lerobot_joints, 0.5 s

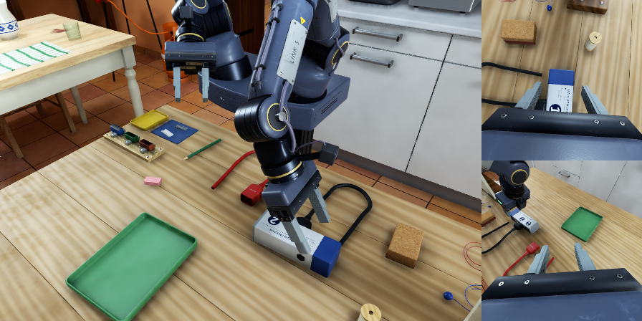R joints -42 30 -5 114 42 -9 119, 477 105 216, 61 53 -59, 70 -71 10, 47. L joints -4 47 -29 78 -36 52 101, 542 449 75, -3 50 -87, 100 6 0, 74. Torso joints 466. Camera 937 605 547, -62 -50 -60, -61 79 -2
{"right_j1.pos": -41.8, "right_j2.pos": 30.0, "right_j3.pos": -5.3, "right_j4.pos": 114.3, "right_j5.pos": 42.3, "right_j6.pos": -8.6, "right_j7.pos": 119.0, "right_grip.pos": 42, "left_j1.pos": -3.6, "left_j2.pos": 47.2, "left_j3.pos": -28.7, "left_j4.pos": 77.9, "left_j5.pos": -36.3, "left_j6.pos": 52.1, "left_j7.pos": 100.7, "left_grip.pos": 67, "t1.pos": 466.3}

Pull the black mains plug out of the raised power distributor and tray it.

{"right_j1.pos": -41.8, "right_j2.pos": 30.0, "right_j3.pos": -5.3, "right_j4.pos": 114.3, "right_j5.pos": 42.3, "right_j6.pos": -8.6, "right_j7.pos": 119.0, "right_grip.pos": 42, "left_j1.pos": -0.9, "left_j2.pos": 49.8, "left_j3.pos": -28.9, "left_j4.pos": 77.4, "left_j5.pos": -36.3, "left_j6.pos": 48.6, "left_j7.pos": 100.7, "left_grip.pos": 67, "t1.pos": 466.2}
